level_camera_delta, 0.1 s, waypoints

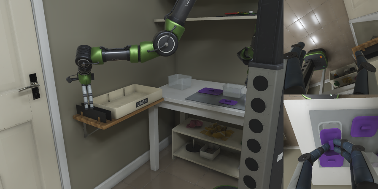R 719 468 1531, 0 100 0, -82 0 57, 8, tips 0 -11 145, 12 14 146, -12 14 146. L -277 363 1090, -2 100 1, -33 -2 94, 126, tips 0 75 145, 12 -74 147, -12 -74 147. Base. Camera 598, -1 30 95, 100 4 0

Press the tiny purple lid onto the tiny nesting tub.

R501506500500500500492t500508497i500494498m500491497 L499501500501501501500 B500500500
